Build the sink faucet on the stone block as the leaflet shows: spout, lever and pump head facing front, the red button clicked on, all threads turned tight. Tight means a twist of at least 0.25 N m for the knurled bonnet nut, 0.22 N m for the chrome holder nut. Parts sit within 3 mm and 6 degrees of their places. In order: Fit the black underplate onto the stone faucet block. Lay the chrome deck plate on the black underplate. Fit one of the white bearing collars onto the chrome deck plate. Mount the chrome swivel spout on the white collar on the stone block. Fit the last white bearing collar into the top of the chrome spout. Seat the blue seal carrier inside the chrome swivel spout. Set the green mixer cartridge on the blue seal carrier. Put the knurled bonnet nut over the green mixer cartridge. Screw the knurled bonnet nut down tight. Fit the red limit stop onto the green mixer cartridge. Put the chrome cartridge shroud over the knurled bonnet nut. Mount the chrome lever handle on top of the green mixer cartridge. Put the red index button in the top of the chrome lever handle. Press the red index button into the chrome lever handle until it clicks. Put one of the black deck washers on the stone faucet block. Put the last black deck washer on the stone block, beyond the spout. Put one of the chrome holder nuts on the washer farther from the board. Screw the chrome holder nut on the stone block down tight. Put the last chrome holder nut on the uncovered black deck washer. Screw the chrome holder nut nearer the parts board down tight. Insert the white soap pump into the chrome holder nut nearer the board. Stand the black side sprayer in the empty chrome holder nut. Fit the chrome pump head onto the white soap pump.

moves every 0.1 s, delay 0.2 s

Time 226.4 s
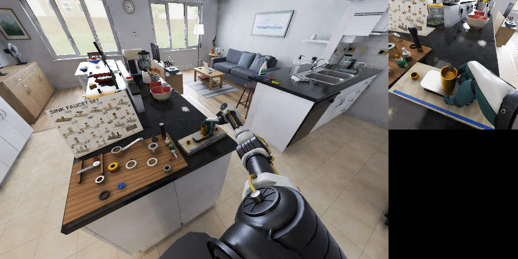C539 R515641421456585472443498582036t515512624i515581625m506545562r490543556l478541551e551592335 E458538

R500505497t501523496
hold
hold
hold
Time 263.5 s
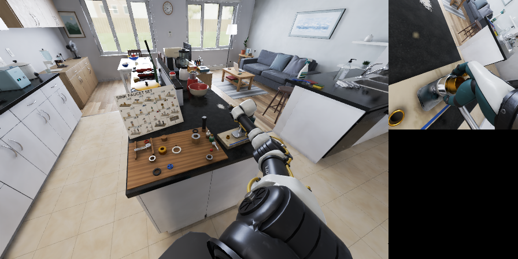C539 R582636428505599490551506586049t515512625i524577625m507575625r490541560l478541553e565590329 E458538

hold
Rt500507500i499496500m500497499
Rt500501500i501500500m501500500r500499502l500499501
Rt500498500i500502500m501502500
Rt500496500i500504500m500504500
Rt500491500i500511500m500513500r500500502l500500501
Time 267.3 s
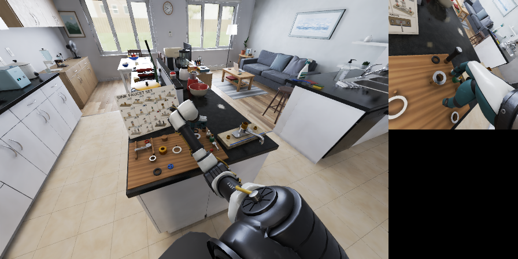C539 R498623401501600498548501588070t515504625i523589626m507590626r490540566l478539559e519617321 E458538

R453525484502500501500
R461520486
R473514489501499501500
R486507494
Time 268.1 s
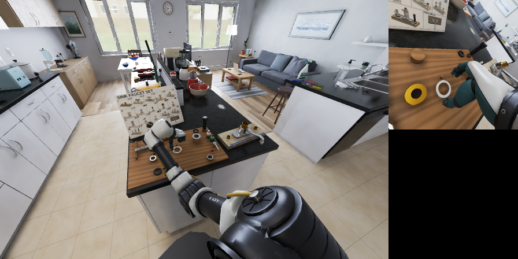C539 R471638392500600500547500588070t515504625i523589626m507590626r490540566l478539559e498621307 E458538

hold
hold
R500498500
hold
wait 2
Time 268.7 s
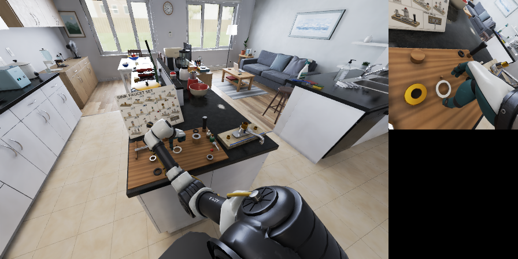C539 R471638392500600500547500588070t515504625i523589626m507590626r490540566l478539559e498621307 E458538

R500508499t500499500i500501500
R500519499t500504500i500499500m500497499r500500499l501500500
R501523498500501499500t500499500i500502500m500500499r500500499
R500520498t500503500i500499500m500498500
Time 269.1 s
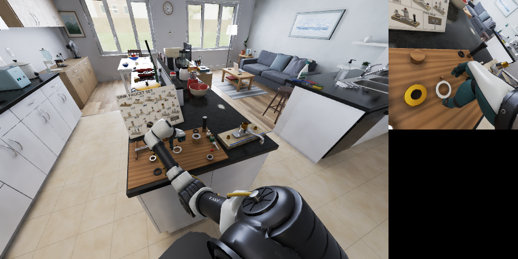C539 R471639393500600500547500588070t515504625i523589626m507590626r490540566l478539559e498621307 E458538

R500515498t500499499m500501500r500500501
R500511498
R500505499t500498500
Rm500501500
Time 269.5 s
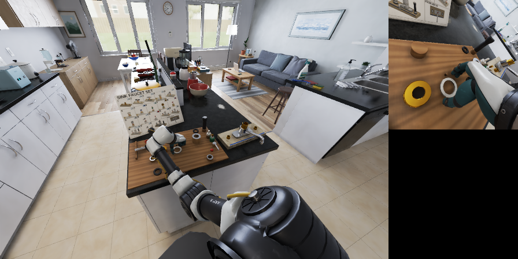C539 R471648393501600500548500588067t515506625i523589626m506588625r490540566l479539559e499623304 E458538

Ri501501499
hold
hold
Rt500504500i500494501m500495501
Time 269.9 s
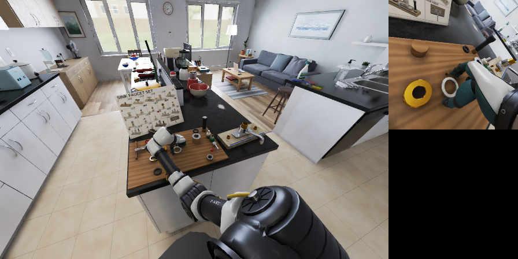C539 R471649393500600500548500588069t515505625i524589625m506589625r490540567l479539559e499623305 E458538

Ri500493501
Rm500495500
Rt500504500i500496500m500495500
Rt500504500i500496500m500495500
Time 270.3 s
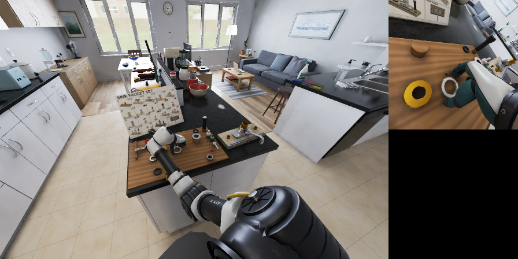C539 R471649393500600500548499588064t515506625i524585626m506587625r490540567l479539559e499623305 E458538

Rt500504500m500495500
Rt500504500i500495500m500495500
Rt500505500i500495500m500495500
Rm500495500
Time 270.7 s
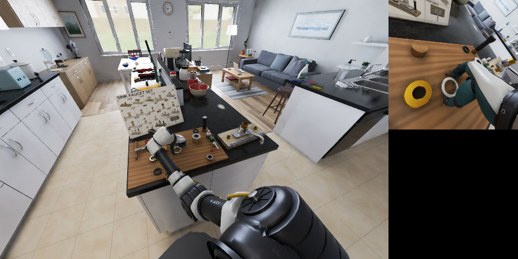C539 R471649393500600501548499588058t515509624i524581626m506582625r490540567l479539559e499623305 E458538

Rt500505500i500494500m500495500
Rt500499500i499494500m500500499
Rt500499500i499494500
Rt500502500i499498500m500499500
Rt500508500i500496499m500496500r500500498l500500499
Rr500500497l500500498
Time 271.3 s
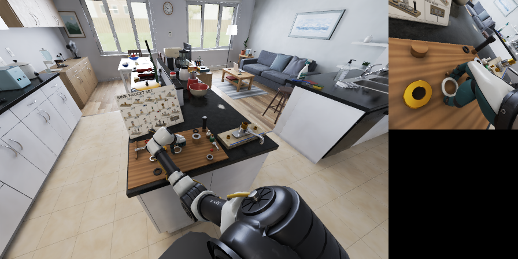C539 R471649393500600501548499588053t515509624i524577626m506578625r490540567l479539559e499623304 E458538

Rl500500497
Rr500500497
Rr500500497l501501498
Rr500500497l501501498
R500499498
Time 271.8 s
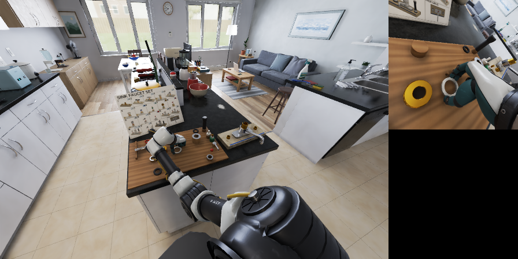C539 R471649393500600500548500588050t515511625i524576625m506577625r490540563l479539556e499623305 E458538

R500489498
R500477498r500501498l500501499
R499466499
R500461498
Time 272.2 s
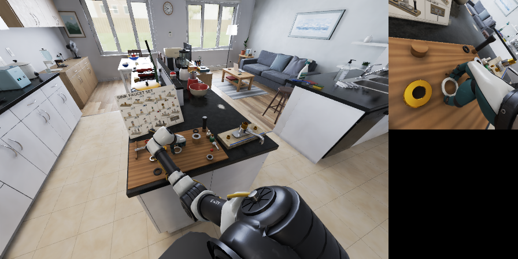C539 R471648393500600500548500588050t515511625i524576625m506577625r490540561l479540555e499623305 E458538

R502459499
R506460500
R514461504500502500500
R524464507500503500500
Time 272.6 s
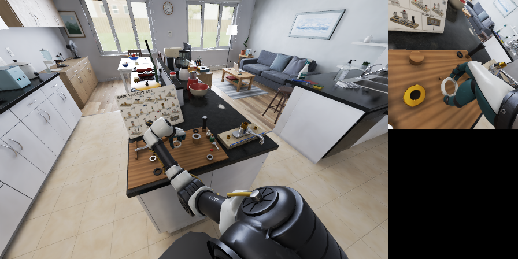C539 R471634393500600500548500588050t515511625i524576625m506577625r490541559l479541554e497620308 E458538

R536472510500505500500
R546482513500506500500
R552490515500507500500
R554495516500507500500
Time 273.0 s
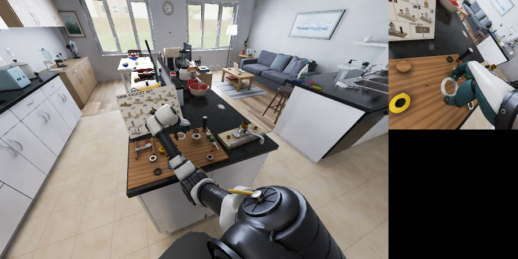C539 R483620397500600500552500585050t515511625i524576625m506577625r490541559l479541554e505616318 E458538

R554498516500508500500
R555498516500508499500
R555498515500507499500
R554497515500507500500
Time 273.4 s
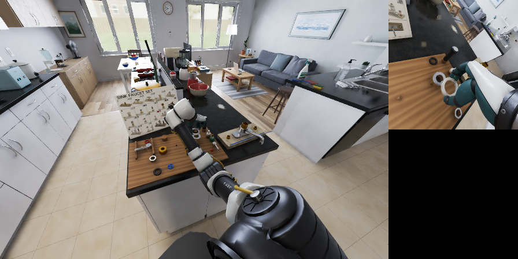C539 R502619403500600500560500580050t515511625i524576625m506577625r490541559l479541554e519614323 E458538

R555497516501508500500
R555498516501508500500
R556498516500508500500
R555497516500507500500
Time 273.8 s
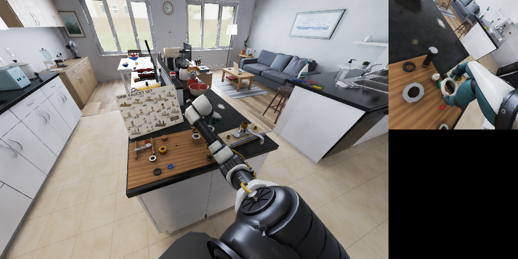C539 R524619410500600500568500574050t515511625i524576625m506577625r490541559l479541554e539609327 E458538

R555497516500507499500
R554498516501507499500
R555498516501508500500
R554498516501508500500
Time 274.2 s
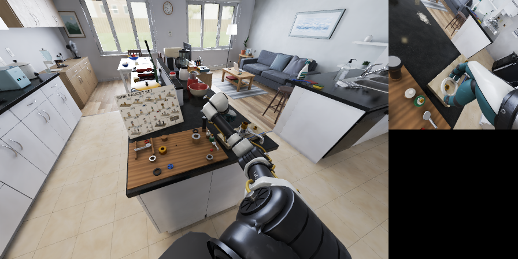C539 R546619417500600499575500566050t515511625i524576625m506577625r490541559l479541554e555600329 E458538

R553498516500507500500
R549498514500507499500
R540498511501506499500
R528498508501504499500t501507500i499497500m500496499r499501500
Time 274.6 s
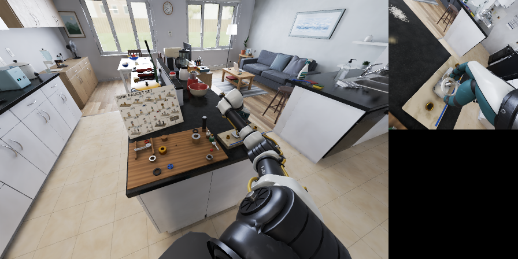C539 R569619424500600499582501558050t515511625i524576625m506577625r490541559l479541554e561591331 E458538

R515497503
hold
hold
hold
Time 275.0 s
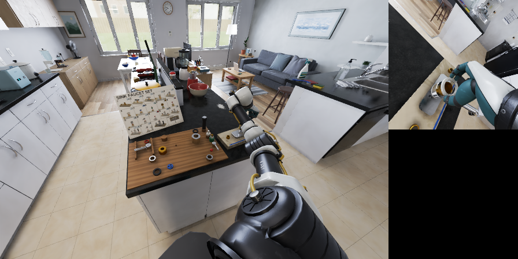C539 R582619428500600500585500553050t515511625i524576626m506576625r490542559l479541554e559588334 E458538

R499499498
R499500498
R499504498
R499509498
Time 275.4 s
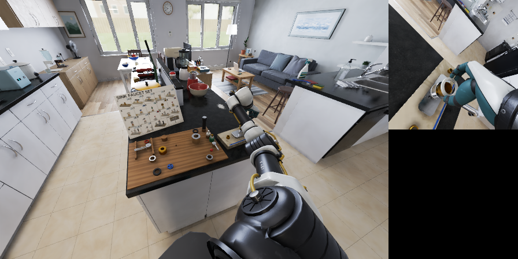C539 R582619428500600500585500553050t515511625i524576626m506576625r490542559l479541554e559588334 E458538

R499511498
R500508498
R500504498
R499500498
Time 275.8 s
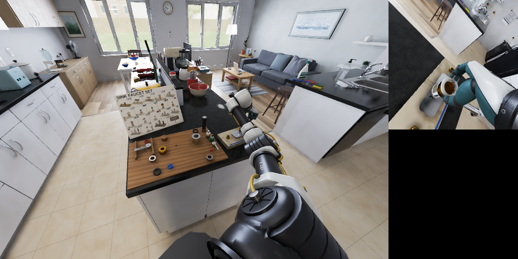C539 R582622428500600500585500553050t515511625i524576626m506576625r490542559l479541554e558589334 E458538

hold
hold
hold
hold
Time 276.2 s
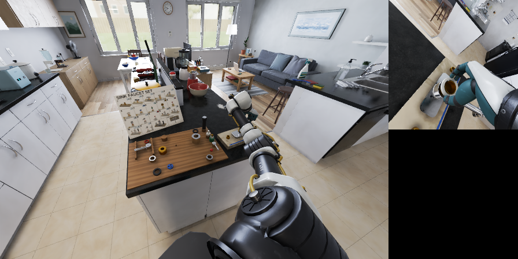C539 R582624428500600500585500553050t515511625i524576626m506576625r490542559l479541554e558589334 E458538

hold
R499497497
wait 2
Rt499506499
hold
R499499498
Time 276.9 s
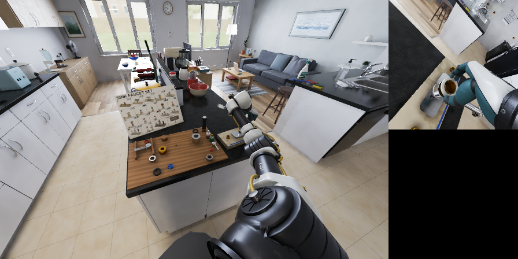C539 R582624428500600500585500553050t515511625i524576626m506576625r490542559l479541554e558589334 E458538

R499501498
R499504498
R500505498
R500506498
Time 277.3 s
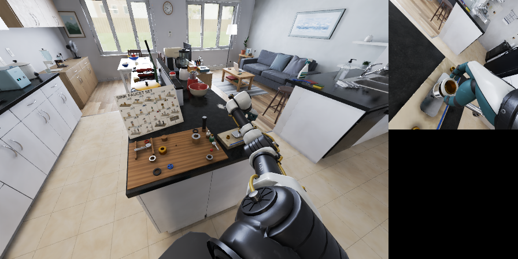C539 R582624428500600500585500553050t514511624i524576626m506576625r490542559l479541554e558590334 E458538

R500505497
R499506497
R499505498
R500505498t501507500
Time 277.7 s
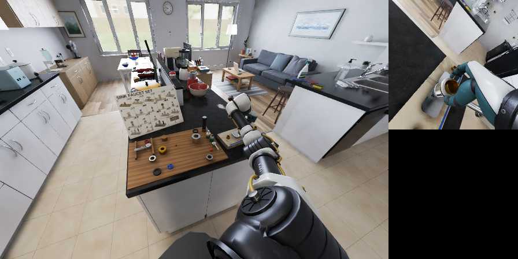C539 R582628428500600500585500553050t514511624i524576626m506576625r490542559l479541554e558591333 E458538

R499503498
hold
hold
Rt501505500i500498500m500497500
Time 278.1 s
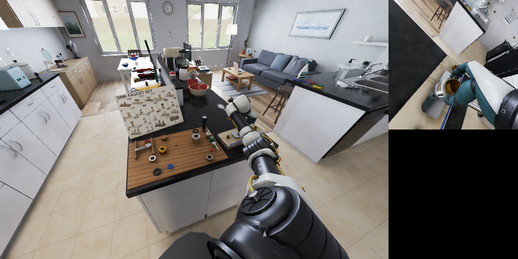C539 R582630428501600500585500553050t514511624i524576626m506576625r490542559l479541554e557591333 E458538

Rt500502500i500499500m500499500
Rt500499500i500501500m500501500
Rt500497500i500503500m500503500
Rt500495500i500505500m500505500
Rt500492500i500511500m500511500r500500502l500499502
Rt501497500m500508500l500498503
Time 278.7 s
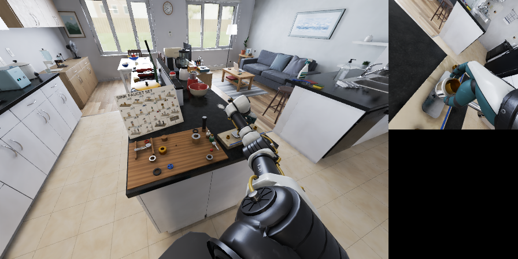C539 R581630428500600500585500553056t514508624i524579626m506580625r490542559l479541554e557592333 E458538

Rt501500500i500505500
R500495497i500501499r500500502l501499503
R500487497t500502500r500500502
R500477498r500500502
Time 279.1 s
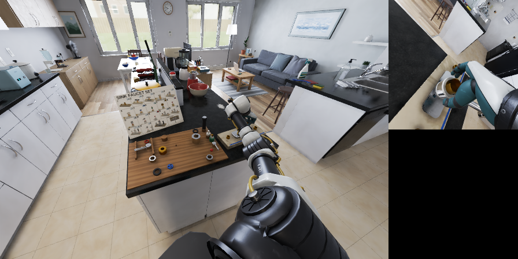C539 R582630428500600500585500553067t515505624i524587626m506587625r490542561l478539556e557592333 E458538

R500473498r500500502l500500502
R500476498
R499485498
R499493498r500499501
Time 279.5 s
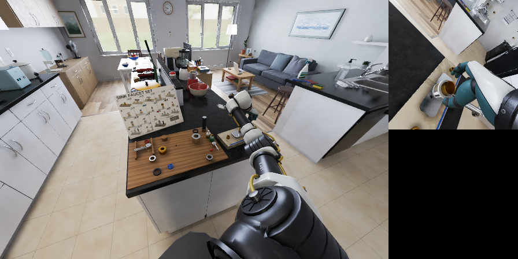C539 R582622428500600500585500553066t515506624i524587625m506587625r490541564l479539559e558589334 E458538

hold
Rr500499501
hold
Rt500499500i499501501m500499500
Rt500496500i498506501m499487496
Rt500489500i495511500m498466480
Rt500485499i494514499m499461462
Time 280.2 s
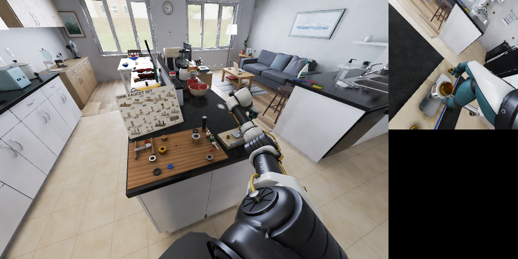C539 R582620428500600500585500553066t515506624i524588625m506587625r490540566l479539560e558588334 E458538

Rt500486498i493511498m501472459
Ri496507498
Ri498502499m501497489
Rm500499494
